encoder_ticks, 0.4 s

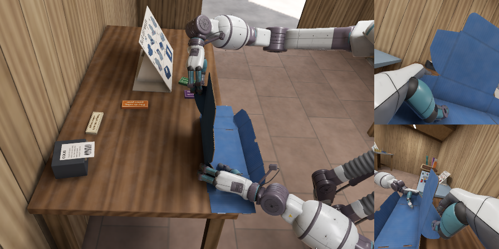R joints 87 42 -45 83 105 -76 -36, 786 -164 975, -16 30 -94, 36 90 23, 1, tips 25 50 150, 30 75 154, 6 69 151. L joints 37 37 -28 109 20 -17 75, 733 100 801, 39 -80 -45, -91 -27 -31, 58, tips 32 -21 153, 30 -99 155, 6 -98 154. Torso joints 413. Base. Camera 900 818 1673, -6 -74 -67, -100 2 7
3039,2524,1534,2991,3247,1184,1641,1,25,50,150,30,75,154,6,69,151,2472,2466,1726,3284,2272,1857,2903,58,32,-21,153,30,-99,155,6,-98,154,413,0,0,2048

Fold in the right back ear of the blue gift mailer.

3046,2498,1544,2948,3270,1144,1556,0,24,52,149,30,74,153,6,68,151,2470,2461,1724,3276,2265,1867,2897,62,21,-16,153,30,-99,155,6,-97,154,412,0,0,2048
